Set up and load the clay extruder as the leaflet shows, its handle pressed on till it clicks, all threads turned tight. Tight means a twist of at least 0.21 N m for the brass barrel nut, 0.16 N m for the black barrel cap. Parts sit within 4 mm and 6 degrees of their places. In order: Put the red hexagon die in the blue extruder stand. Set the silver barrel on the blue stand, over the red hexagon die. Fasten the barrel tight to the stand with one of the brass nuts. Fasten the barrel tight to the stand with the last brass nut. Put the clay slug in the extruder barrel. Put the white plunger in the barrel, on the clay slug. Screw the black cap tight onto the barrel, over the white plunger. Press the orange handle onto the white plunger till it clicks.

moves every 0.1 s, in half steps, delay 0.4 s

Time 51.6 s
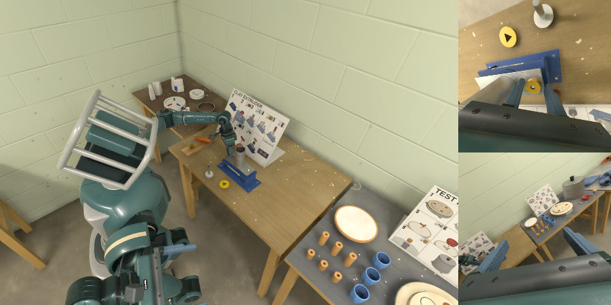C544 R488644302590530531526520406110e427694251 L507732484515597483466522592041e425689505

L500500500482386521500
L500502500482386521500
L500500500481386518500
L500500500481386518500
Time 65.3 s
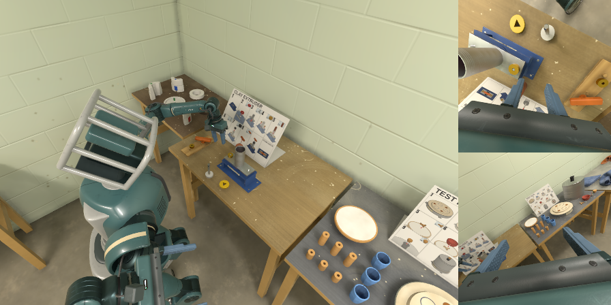C544 R488644302590530531526520406110e427694251 L493718494516598490420519557043e410682509

L454518528492402501500
L455520527493402500500
L455520527491402498500
L454522525492402497500
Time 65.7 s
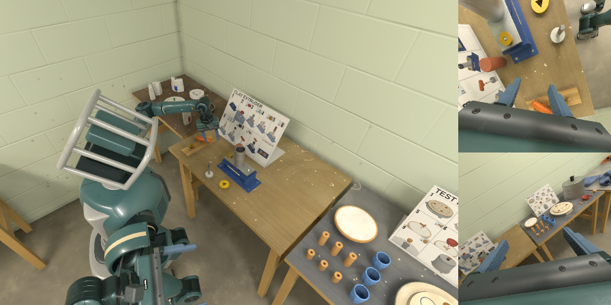C544 R488644302590530531526520406110e427694251 L481720500516599497403515482059e399681509

L454524528492402494500
L454526528493402492500
L451526529492402491500
L449530529492402491500
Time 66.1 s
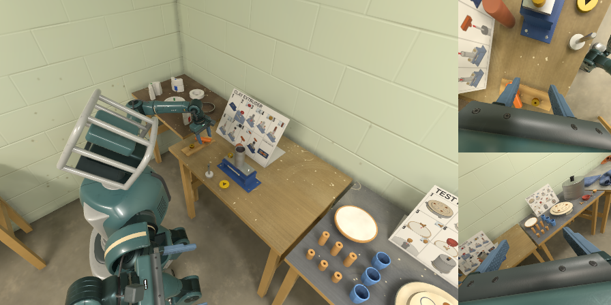C544 R488644302590530531526520406110e427694251 L472724506516599503438513423059e388677508

L449534532493406490500e456480485
L453538530494416488500
L457538528496430489500
L466536522496448492500
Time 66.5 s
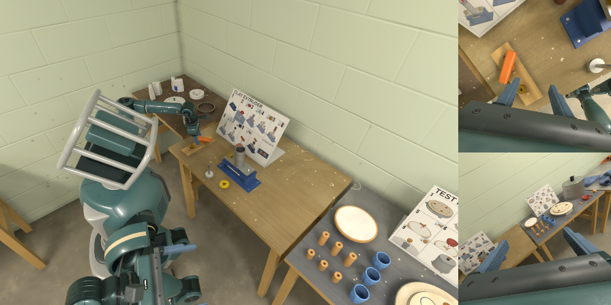C544 R488644302590530531526520406110e427694251 L462730512517598510503509400059e377672506

L478530516496466495500
L491518508500482497500
L498508503500494500500
hold
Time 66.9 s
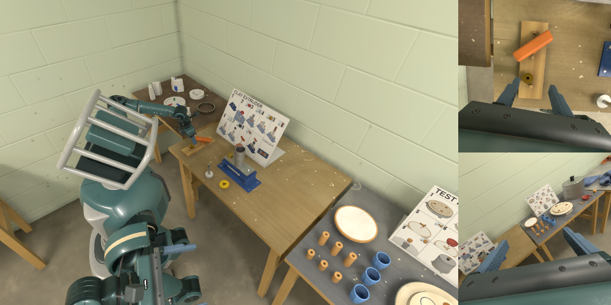C544 R488644302590530531526520406110e427694251 L453736517517597515555503417059e369668502

hold
L503512500500500500481
L504526501
L503538502
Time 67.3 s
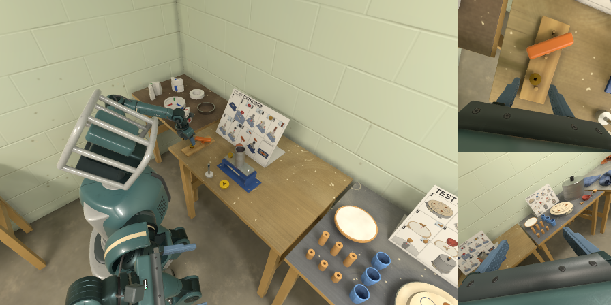C544 R488644302590530531526520406110e427694251 L449741520516597517572500431059e368667501

L505538504
L505534504
L505526504
L502514504
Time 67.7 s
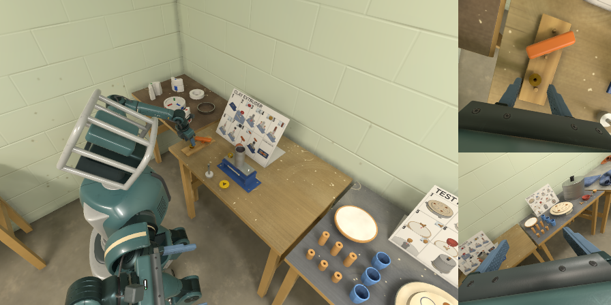C544 R488644302590530531526520406110e427694251 L450744520516597517572500431049e369668502

hold
hold
hold
L500500500500500500484
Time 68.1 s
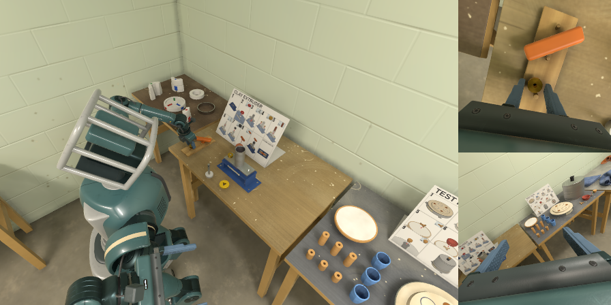C544 R488644302590530531526520406110e427694251 L451751521516597517572500431040e372670503

hold
hold
hold
hold
L500500500500500500494
